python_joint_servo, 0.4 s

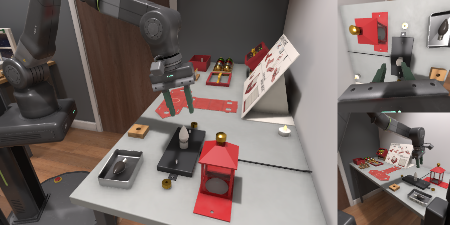R joints 28 46 61 1 58 79, 612 -367 167, 22 -10 -97, -93 29 -24, 43. Torso joints 430. Base. Camera 521 -906 451, 9 88 -47, 99 -12 -4
arm.servo_j([0.491, 0.811, 1.067, 0.011, 1.020, 1.384])
arm.gripper.move(0.043)
torso.move(0.430)
base.move(0.000, 0.000, 0.000)

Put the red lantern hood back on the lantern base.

arm.servo_j([0.568, 0.791, 1.097, 0.081, 0.753, 0.524])
